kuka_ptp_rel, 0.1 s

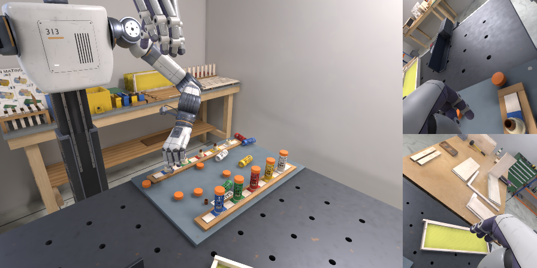R joints 112 10 -88 73 -104 85 -116, 633 30 1337, 0 0 -100, 100 0 0, 96, tips 15 -12 123, 21 106 124, 4 106 125, -13 107 122, -28 104 102. L joints 17 46 -36 111 62 -58 -33, 460 165 929, 12 0 -99, -38 92 -4, 14, tips 15 -26 124, 15 -68 126, 7 -42 72, -10 -40 63, -21 -39 58. Torso joints 834. Base. Camera 1039 -214 1378, -69 59 -43, 65 76 1

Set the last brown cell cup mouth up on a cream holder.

R: PTP_REL {A1 0.04, A2 0.04, A3 0.01, A4 0.13, A5 0.00, A6 0.04, A7 0.08}
L: PTP_REL {A1 2.08, A2 -2.40, A3 -0.92, A4 -2.39, A5 -5.61, A6 0.79, A7 0.60}
L: GRIP(13.6)
L: SET_middle({middle_x 0.0, middle_y -1.0, middle_z 1.4})
L: SET_ring({ring_x 0.0, ring_y 0.3, ring_z 1.4})
